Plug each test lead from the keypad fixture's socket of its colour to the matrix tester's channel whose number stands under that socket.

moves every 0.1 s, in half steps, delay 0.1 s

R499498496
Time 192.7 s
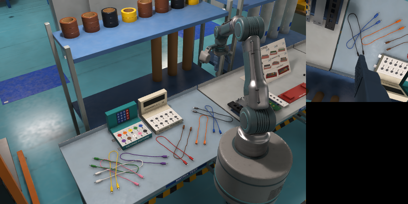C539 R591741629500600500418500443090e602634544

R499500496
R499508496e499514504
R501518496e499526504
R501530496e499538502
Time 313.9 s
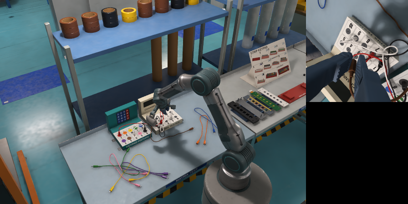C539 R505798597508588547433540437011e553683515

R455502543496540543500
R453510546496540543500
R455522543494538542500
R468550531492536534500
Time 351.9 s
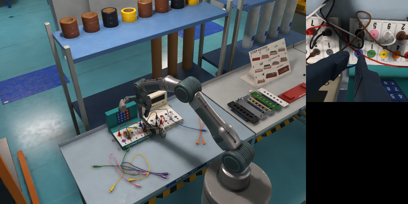C539 R474802590497600497408496462023e540702530

R622494496462452491500
R618496497460452487500
R614498497464452484500
R612498497464452479500
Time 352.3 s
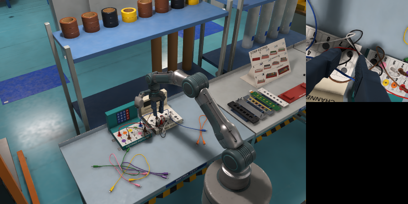C539 R498800589509596472426487434032e547705538

R611498495467452474500
R610500498468454472500
R610502498472454469500
R612504497475452466500
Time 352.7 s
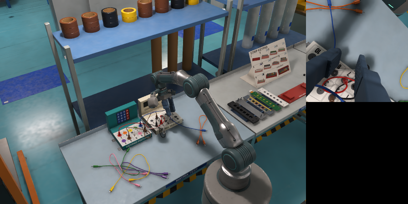C539 R520800589535584459448481417032e548711544

R614512497480452462500
R616520496483454459500
R616532496487454458500
R614546497492454459500
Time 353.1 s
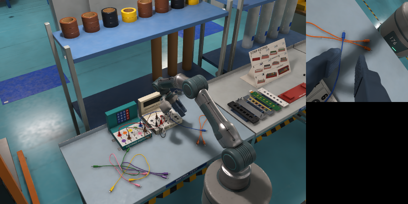C539 R544803589568565465473479406032e546713544

R604560491497460463500
R590568487501466468500
R567562486502474479500
R543550485500484487500
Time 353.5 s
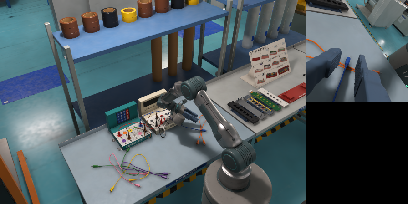C539 R564816588588545485493481402032e544717546

R526534488500492494500
R516522491
R509512495
hold
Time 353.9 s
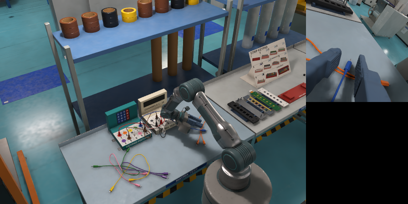C539 R569823586590542490498481402032e543719547

hold
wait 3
R499498496
hold
hold
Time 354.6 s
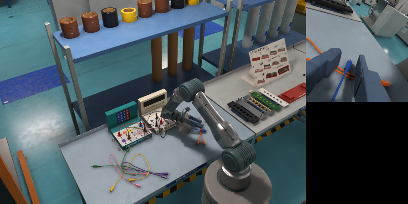C539 R569823586590542490498481402032e543719547

hold
R515516502503490495494
R528534502505480490491
R529538498503484491500
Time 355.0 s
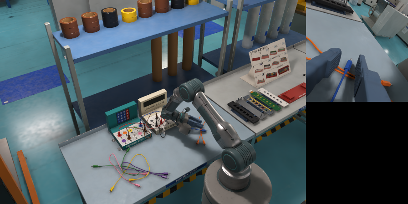C539 R571825586592540495502482402026e542722547

R524530495
R517524495
R513518496
R511516495498500501493
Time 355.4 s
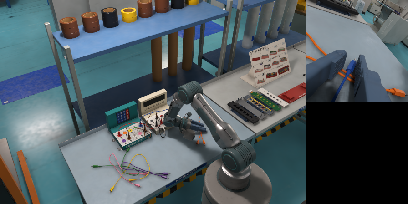C539 R574831586593537500506485401022e541724549

R511516495
hold
hold
R508512491496502501485
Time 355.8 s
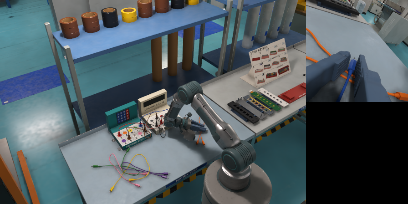C539 R575831586593537501507486401015e541725549

hold
hold
hold
hold
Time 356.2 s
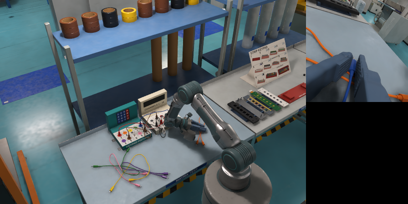C539 R575831587593537501507486401010e542725549

hold
R503490495
R501466498494502500500
R496436501497510503500
R486414502500522506500
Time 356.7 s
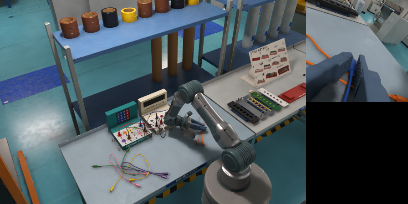C539 R575825587593538497504483401010e544720547

R470400505502536512500
R458396506501544518500
R450400509503550524500
R446410508504552528500
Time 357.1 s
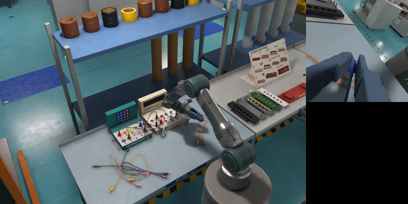C539 R566805588582549472477483404010e551710545

R440426510509550531500
R434442510514548533500
R430460509519546534500
R428472509521546535500
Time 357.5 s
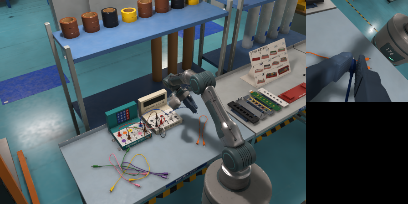C539 R553792590555569453450483415010e557705545

R428486511528544536500
R430494511531544534500
R430498509535542531500
R430500509537540531500
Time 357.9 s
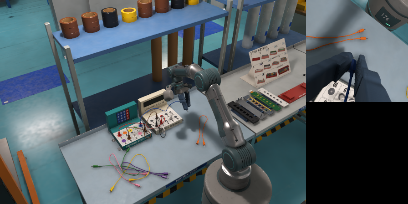C539 R538791593523588458430485431010e563698541

R430502511540540528500
R430502511543540525500
R430502511544538522500
R430502511548536521500
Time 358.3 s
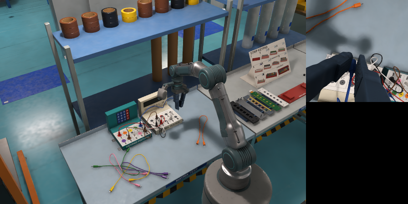C539 R524792595498598482415489448010e566688531

R430506511549536516500
R432516510548536515500
R450534507545532511500
R470554503540528509500
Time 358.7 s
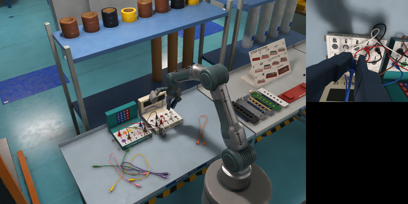C539 R511796598489598517405494468010e564682520

R485572498529520506500
R490584495518510503500
R493578496509504501500
R491562497
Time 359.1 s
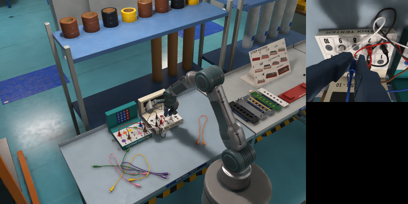C539 R509812598489594532403496477010e558685523

R493540498
R495524497
R499508498
hold
